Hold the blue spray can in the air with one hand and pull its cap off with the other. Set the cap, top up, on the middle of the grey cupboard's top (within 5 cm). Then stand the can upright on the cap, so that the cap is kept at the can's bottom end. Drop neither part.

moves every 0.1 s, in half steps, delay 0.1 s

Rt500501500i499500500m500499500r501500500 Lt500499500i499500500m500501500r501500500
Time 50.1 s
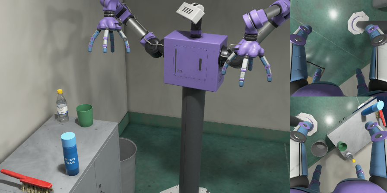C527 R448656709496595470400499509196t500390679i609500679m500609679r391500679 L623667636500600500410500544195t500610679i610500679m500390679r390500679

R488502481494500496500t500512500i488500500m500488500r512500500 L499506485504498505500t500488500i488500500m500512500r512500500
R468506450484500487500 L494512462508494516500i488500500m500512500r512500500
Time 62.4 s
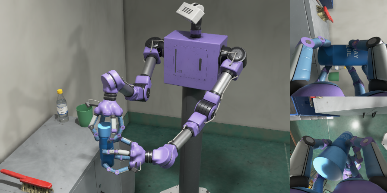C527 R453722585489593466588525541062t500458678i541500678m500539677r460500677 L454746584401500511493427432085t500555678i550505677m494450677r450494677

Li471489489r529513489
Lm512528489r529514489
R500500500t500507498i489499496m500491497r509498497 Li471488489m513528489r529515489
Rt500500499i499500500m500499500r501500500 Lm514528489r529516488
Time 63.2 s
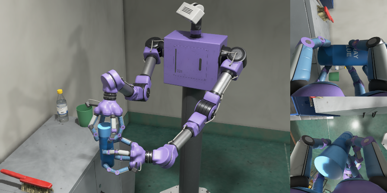C527 R453722585489593466588526541072t500453678i546500678m501544678r455500678 L454746584401500510493427432085t500555678i550505677m494450677r450494677

Rt500496501i506500501m499507501r494500501
Lt500476492i470483488m517528489r528523488
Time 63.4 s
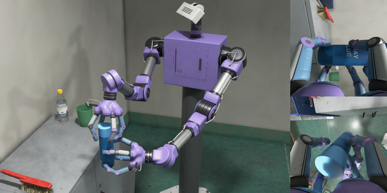C527 R453722585489593466588526541080t500450678i550500678m500549678r451500678 L454746584401500510493427432085t500554678i550505677m494450677r450494677

R501490502
R501472502497500499500r499500500 Li469482487m518528489r528524488
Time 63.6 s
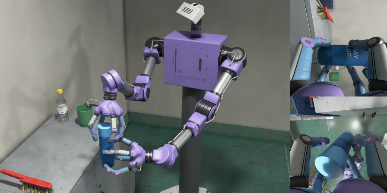C527 R453722585489593466588525541083t500449679i551500679m500551679r450500679 L454746584401500510493427432085t500554678i550504677m494450677r450494677

R501456502
R499452503498502501500 Li469481487m520528489
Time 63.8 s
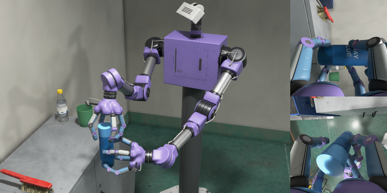C527 R453718585489593465588526541083t500449679i552500679m500551679r449500679 L454746584401500510493427432085t500554678i550504677m494450677r450494677

R499456503498502501500
R501466502497500499500 Li470480487m521529488
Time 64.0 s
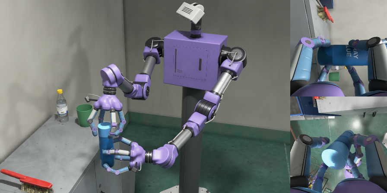C527 R453712585488593464588526539083t500449679i552500679m500551679r449500679 L454746584401500510493427432085t500554678i550504677m495449677r450494677

R500478500
Lt499477492i470479487m522529488
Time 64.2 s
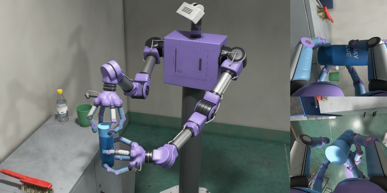C527 R453709585489592463588526540083t500449679i552500679m500551679r449500679 L454746584401500510493427432085t500554678i550504677m495449677r450494677

hold
Lt499477492i470478487m523529487r527524488
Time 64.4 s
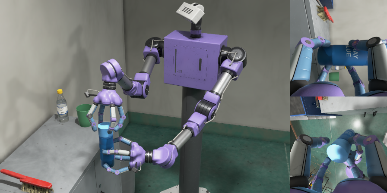C527 R453709585489592464588526540083t500449679i552500679m500551679r449500679 L454746584401500510493427432085t500554678i550504677m495449677r450494677

Rt500512500i488500500m500488500r511500500
hold
Rt500512500i487500500m500488500r511500500
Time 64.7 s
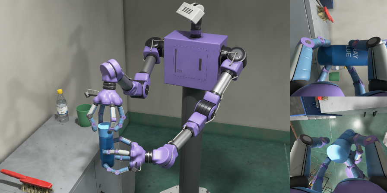C527 R453709585489592464588526540072t500455679i547500679m500546679r453500679 L454746584401500510493427432085t500554678i551504677m495449677r450494677

Rt500501499i497500499m500498499r500499500
R500500500t500504498i492500497m500493497r505500498
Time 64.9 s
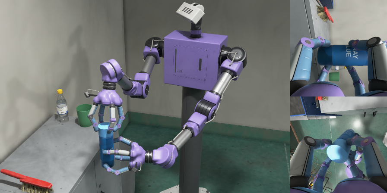C527 R453709585489593464588526540067t500458680i544500680m500544680r456500679 L454746584401500510493427432085t500554678i551504677m495449677r450494677

Rt500508496i486499494m501487494r511500495
Rt500511496i484500494m501484494r514500495
Ri484500494
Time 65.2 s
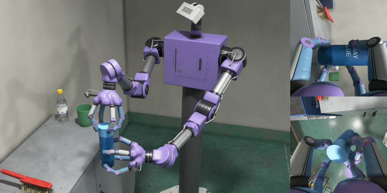C527 R453710585489593464588526540065t500459679i543500679m500543679r458500678 L454746584401500510493427432085t500554678i551504677m495449677r450494677

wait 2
R500496500
R500494500
R500492500
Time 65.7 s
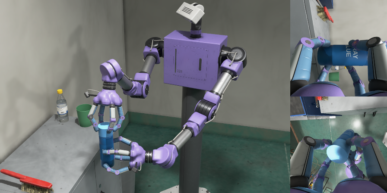C527 R453709585489593464588526540065t500459679i543500679m500543679r458500678 L454746584401500510493427432085t500554678i550504677m495449677r450494677

R500492500
R500490500
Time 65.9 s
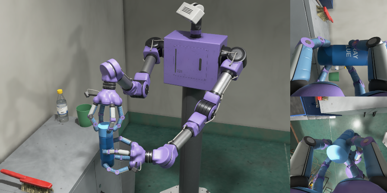C527 R453709585489593464588526540065t500459679i543500679m500543679r458500678 L454745584401500510493427432085t500554678i550504677m495449677r450494677

R500490500
R501490502
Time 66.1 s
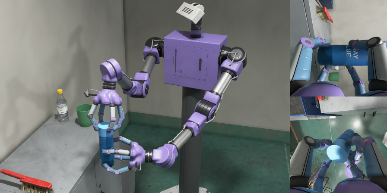C527 R453708585489593464588526540065t500459679i543500679m500543679r458500678 L454745584401500510493427432085t500554678i551504677m495449677r450494677

hold
hold
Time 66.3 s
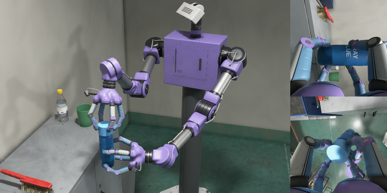C527 R453707585489592464588526540065t500459679i543500679m500543679r458500678 L454746584401500510493427432085t500554678i551504677m495449677r450494677

Lt499477492m524530487r528525488
hold
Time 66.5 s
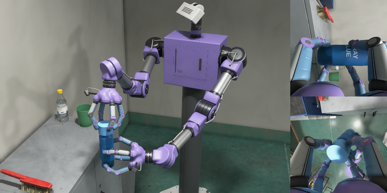C527 R453707585489592464588526540065t500459679i543500679m500543679r458500678 L454746584401500510493427432085t500554678i551504677m495449677r450494677

hold
R500502500
hold
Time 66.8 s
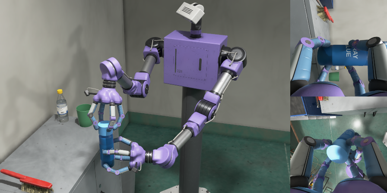C527 R453708585489592464588526540065t500459679i543500679m500543679r458500678 L454746584401500510493427432085t500554678i551504677m495449677r450494677

R500502500
hold
hold
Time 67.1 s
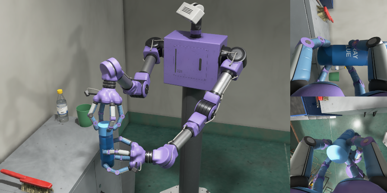C527 R453708585489592464588526540065t500459679i543500679m500543679r458500678 L454746584401500510493427432085t500554678i551504677m495449677r450494677

hold
R501486502
R499470503
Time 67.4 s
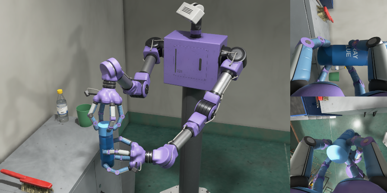C527 R453707586489593464588526540065t500459679i543500679m500543679r458500678 L454746584401500510493427432085t500554678i551504677m495449677r450494677

R497456503
R491452505500502500500
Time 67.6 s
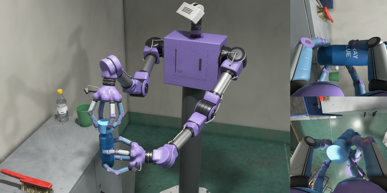C527 R453702586489592464588526540065t500459679i543500679m500543679r458500678 L454746584401500510493427432085t500554678i551504677m495449677r450494677

R465464516500506500500
R437484526500510500500i484499494m502485495r512501496 Lt499477492i470478487r529525487
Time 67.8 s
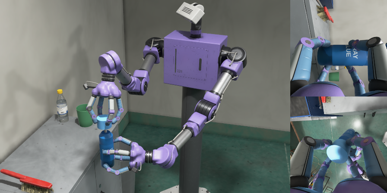C527 R448698588488592464589526537065t500459679i543500679m500543679r458500678 L454746584401500510493427432085t500554678i551504677m495449677r450494677

R416504537500514500500
R409516542500516500500
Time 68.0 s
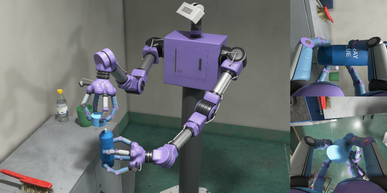C527 R441698591486592464591526533065t500459679i543500679m500543679r458500678 L454746584401500510493427432085t500554678i551504677m495449677r450494677

R411534547500516500500
R416548550500514500500
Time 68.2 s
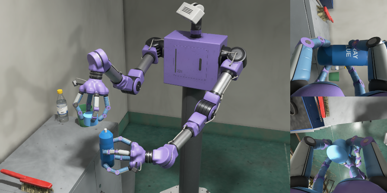C527 R431701596484592465592526528065t500459679i544500679m500543679r458501678 L454746584401500510493427432085t500554678i551504677m495449677r450494677

R424560553502514499500
R430566553502514499500 Lt499477492
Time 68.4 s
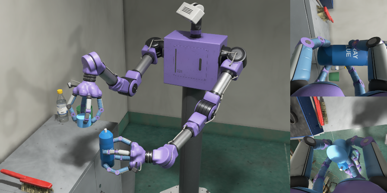C527 R422708602483593467594526523065t500459679i544500679m500543679r458501678 L454746584401500510493427432085t500554678i551504677m495449677r450494677

R433568554502514499500 Lt499477492
R433568554502514499500 Lt499477492
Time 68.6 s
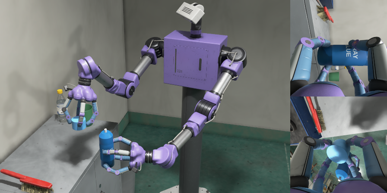C527 R415715607481593468595525518065t500459679i544500679m500543679r458501678 L454746584401500510493427432085t500554678i551504677m495449677r450494677

R433570554502512499500 Lt499477492
R432570552503512501500 Lt499477492
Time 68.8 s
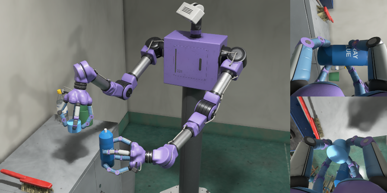C527 R408723613480593470596525514065t500459679i544500679m500543679r458501678 L454746584401500510493427432085t500554678i551504677m495449677r450494677

R432570552500514500500 Lt499477492
R435568553500514500500 Lt499477492
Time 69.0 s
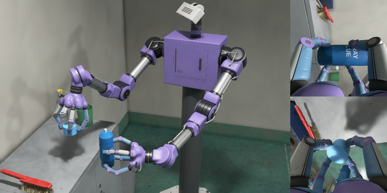C527 R400730619479593471596525509065t500459679i544500679m500543679r458501678 L454746584401500510493427432085t500554678i551504677m495449677r450494677

R433570554502514499500 Lt499477492
R434570551502514499500 Lt499477492
